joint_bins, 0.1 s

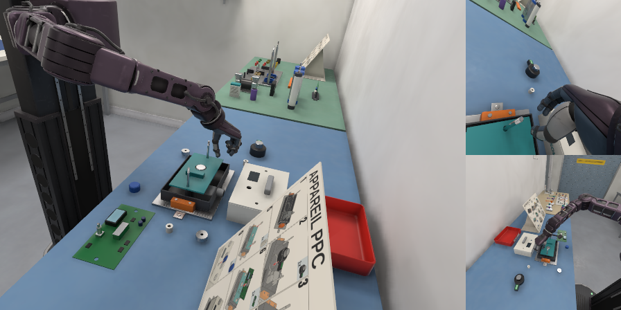R joints 94 28 -114 92 84 -31 13, 538 5 948, 1 0 -100, 56 83 0, 26, tips 12 20 105, 20 59 106, 5 58 105, -8 34 56, -18 33 50. Torso joints 703. Base. Camera 817 -650 1358, -31 81 -50, 90 42 11

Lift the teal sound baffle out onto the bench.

122 136 139 124 153 115 81 82 128 128 128 128 128 128 128 128 128 128 128 128 128 128 128 128 128 128 128
